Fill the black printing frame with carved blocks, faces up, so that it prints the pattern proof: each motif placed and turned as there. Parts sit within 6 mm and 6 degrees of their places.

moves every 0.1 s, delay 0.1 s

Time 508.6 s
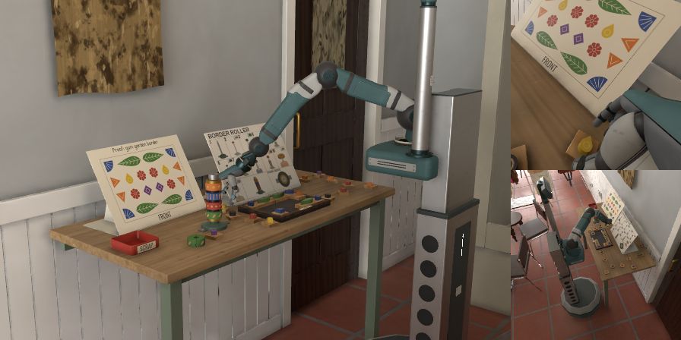C513 R464659810490596475407500537035t516512625i515581626m507543574e558545815

R500509500
R500508500
R500507500
R500506501
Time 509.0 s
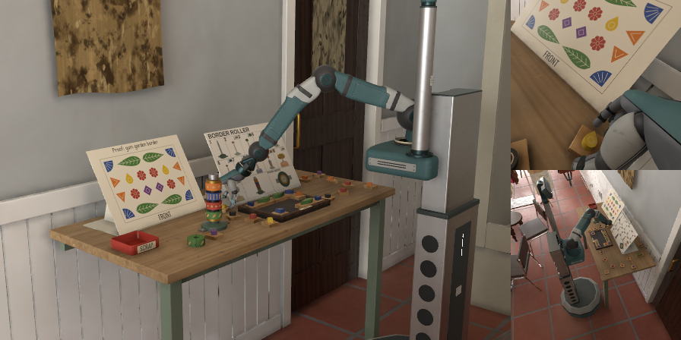C513 R464663810490596475407500537035t516512625i515581626m507543574e556547815

R500505501
R500504500
R500502500
hold
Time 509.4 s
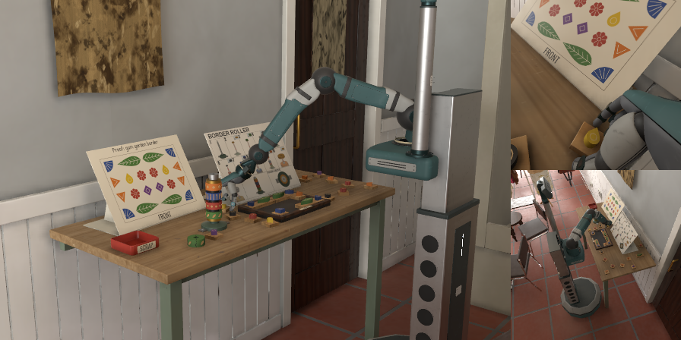C513 R464664810490596475407500537035t516512625i515581626m507543574e556549815

hold
Rt500507500i500495500
hold
Ri500495500
Rt499505499i499494499
Rt499504499i499494499
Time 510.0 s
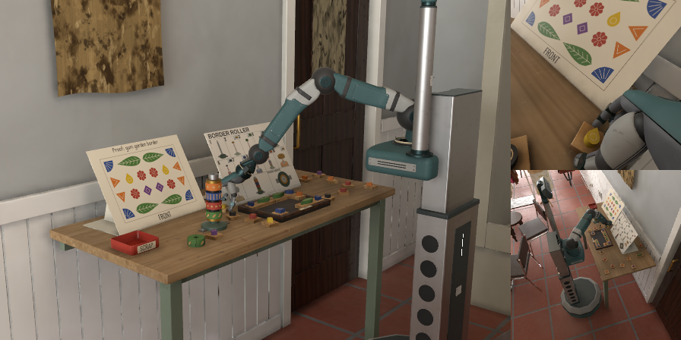C513 R464664810490596475407500537027t516518625i515576626m507543574e556549815

Rt499501500i500498500
Rt500504500i501497500
Rt500507499i501494499m500500497
R501501501498502501500i501493499
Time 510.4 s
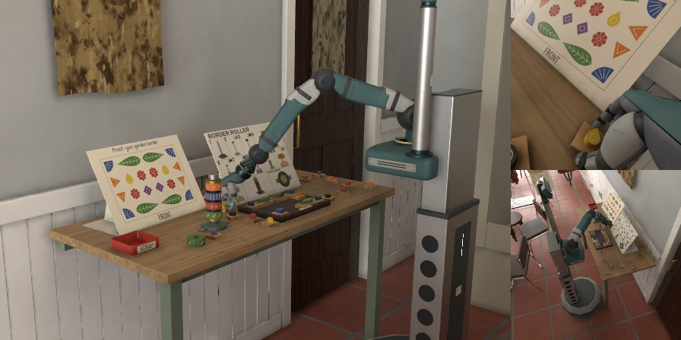C513 R464664810490596475407500537025t515519625i515574626m507543574e556549815

R501501501495506503500t500508499i501492499m500500497
R501501501492509504500t500507499m500500497
R501501501491510504500t501507499m500500497
R502501501493508503500m500500497
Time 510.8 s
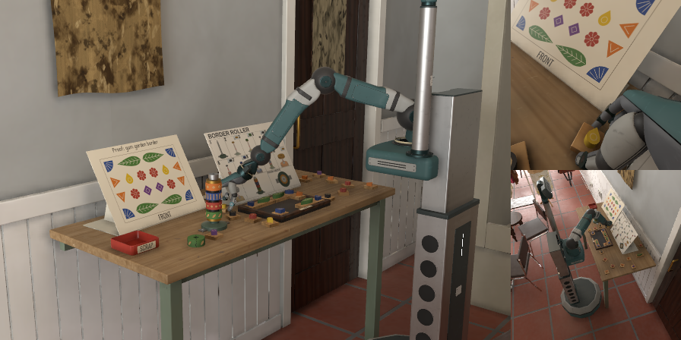C513 R464664811483593468411499546024t515520624i515574625m507543569e556548815

R501501501
Rm500500497
hold
hold
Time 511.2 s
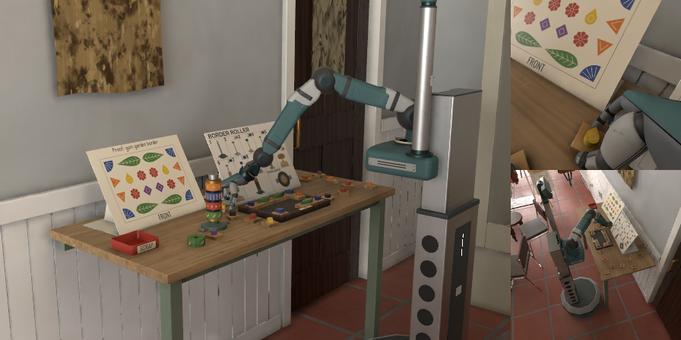C513 R464664811479591465414500551024t515520624i515574625m507543566e556548815

Rt500503500i500496500
Rt499500500i500500501m500500501
Rt500498500i500502500
Rt500496500i500504500
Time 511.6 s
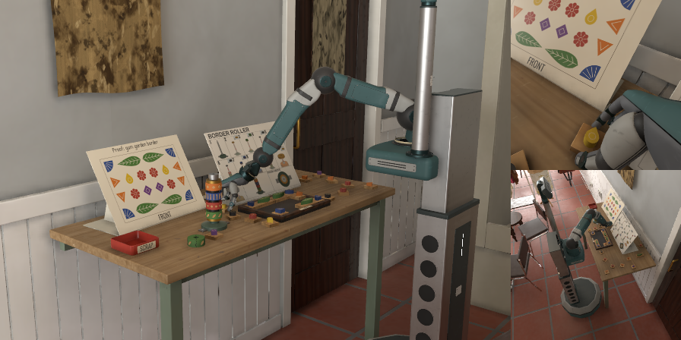C513 R464664811479591465414500551025t515519625i515575626m507543566e556548815

Rt500493500i500507499m500500503
Rt500492500m500500505
Rt499493500i500503500m500500506
Rt499495500m500500505
